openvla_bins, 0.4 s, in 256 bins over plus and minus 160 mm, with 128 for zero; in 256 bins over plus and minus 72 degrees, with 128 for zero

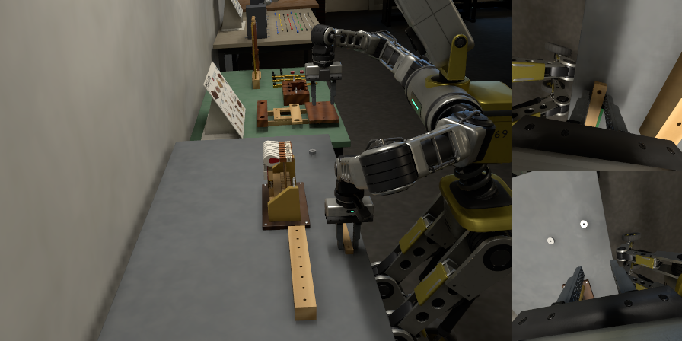R 218 -226 1633, 6 90 44, 100 -4 -4, 48. L 231 183 1267, 6 90 43, -100 5 3, 27. Base. Camera 1522, -6 -90 -43

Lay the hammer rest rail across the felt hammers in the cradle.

128 128 128 128 128 128 111 128 122 125 128 128 128 21 128 128 128
